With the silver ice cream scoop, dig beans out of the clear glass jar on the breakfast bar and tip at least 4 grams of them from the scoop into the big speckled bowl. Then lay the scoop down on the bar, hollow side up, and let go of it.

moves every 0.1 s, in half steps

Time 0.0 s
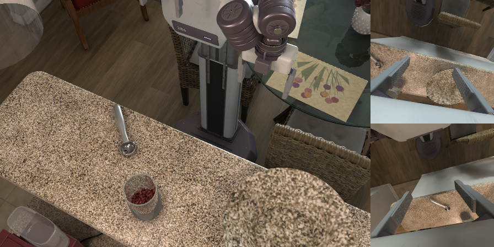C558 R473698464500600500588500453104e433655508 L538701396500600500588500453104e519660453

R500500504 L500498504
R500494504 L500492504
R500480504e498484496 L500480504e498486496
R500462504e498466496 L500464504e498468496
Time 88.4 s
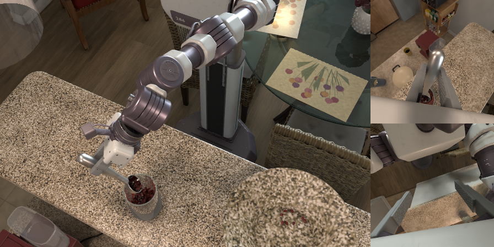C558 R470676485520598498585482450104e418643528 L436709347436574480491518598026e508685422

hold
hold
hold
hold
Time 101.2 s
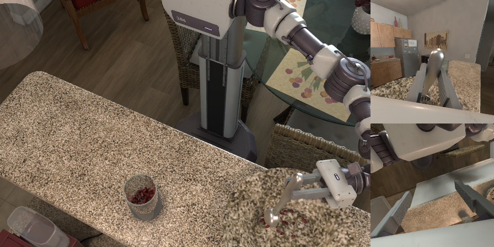C558 R471676485519598498585482450104e418643528 L545718336402485483480522596026e600725419

hold
hold
hold
hold
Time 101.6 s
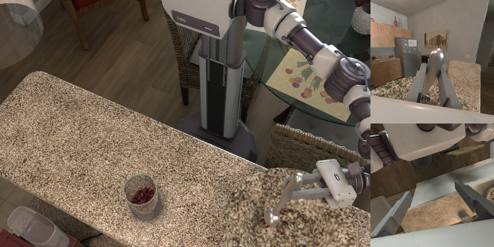C558 R471676485519598498585482450104e418643528 L545718336402485483480522596026e600725419

hold
hold
hold
hold
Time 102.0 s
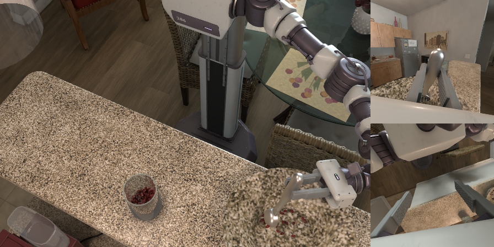C558 R471676485519598498585482450104e418643528 L545718336402485483480522596026e600725419

hold
hold
hold
hold
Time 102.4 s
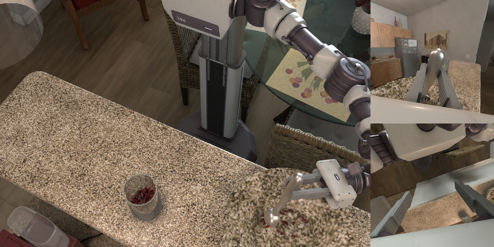C558 R471676485519598498585482450104e418643528 L545718336402485483480522596026e600725419

hold
hold
hold
hold
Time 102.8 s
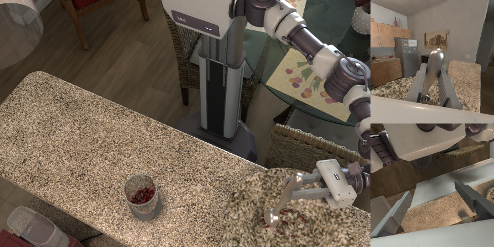C558 R471676485519598498585482450104e418643528 L545718336402485483480522596026e600725419

hold
hold
hold
hold
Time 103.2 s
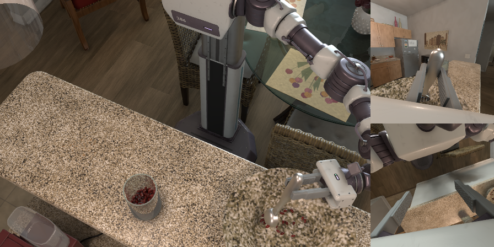C558 R471676485519598498585482450104e418643528 L545718336402485483480522596026e600725419

hold
hold
hold
hold
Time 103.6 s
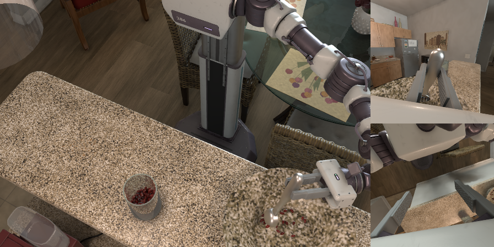C558 R471676485519598498585482450104e418643528 L545718336402485483480522596026e600725419

hold
hold
hold
hold
